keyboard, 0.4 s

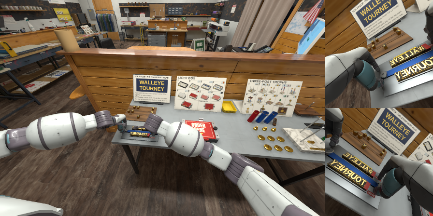R -61 650 473, 1 100 0, 2 0 100, 17, tips 22 32 154, 23 83 155, 8 54 93. L -283 650 494, 1 100 -1, -1 -1 -100, 16, tips 21 -32 153, 23 -83 155, 9 -54 93. Base. Head 7 42. Camera 689, 0 67 74, 100 0 0

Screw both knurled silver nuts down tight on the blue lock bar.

R> d10 f1 s3 q15 x1 thumb -2 -2 0 L> d11 f1 s3 q15 x1 thumb 2 1 1
